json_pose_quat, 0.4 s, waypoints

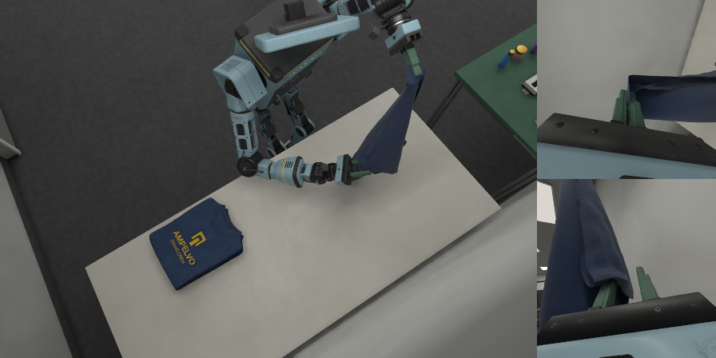R 606 -116 348, 63 52 58, 64 -77 -1, 35. L 567 -7 770, 87 -32 -38, -35 13 -93, 3. Base. Camera 804 -687 1623, -30 20 -93, 66 75 -5
{"right": {"position": [0.606, -0.116, 0.348], "rotation": [0.302, -0.433, -0.152, -0.836], "gripper": 0.035}, "left": {"position": [0.567, -0.007, 0.770], "rotation": [0.320, -0.474, 0.681, -0.457], "gripper": 0.003}, "base": [0.000, 0.000, 0.000]}

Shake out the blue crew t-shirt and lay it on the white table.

{"right": {"position": [0.605, -0.110, 0.351], "rotation": [0.306, -0.432, -0.153, -0.835], "gripper": 0.000}, "left": {"position": [0.567, -0.007, 0.771], "rotation": [0.321, -0.474, 0.681, -0.457], "gripper": 0.000}}
